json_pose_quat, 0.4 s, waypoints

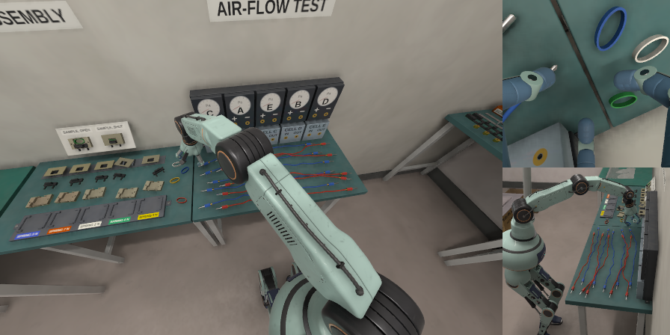R 612 389 48, 18 19 -96, 76 59 26, 61, tips 0 -41 144, 32 18 141, -32 18 141. Base. Head -10 54. Camera 45 198 693, 58 -10 -81, -17 -98 0
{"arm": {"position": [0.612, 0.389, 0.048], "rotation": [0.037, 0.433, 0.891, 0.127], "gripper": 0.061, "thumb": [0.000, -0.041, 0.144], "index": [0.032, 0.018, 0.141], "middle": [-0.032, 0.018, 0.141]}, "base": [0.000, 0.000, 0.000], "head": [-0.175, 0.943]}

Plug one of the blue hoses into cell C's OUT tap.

{"arm": {"position": [0.600, 0.363, 0.056], "rotation": [-0.077, 0.438, 0.874, 0.198], "gripper": 0.032, "thumb": [0.000, -0.027, 0.132], "index": [0.020, 0.011, 0.132], "middle": [-0.020, 0.011, 0.132]}, "base": [-0.001, 0.000, 0.000], "head": [-0.177, 0.940]}
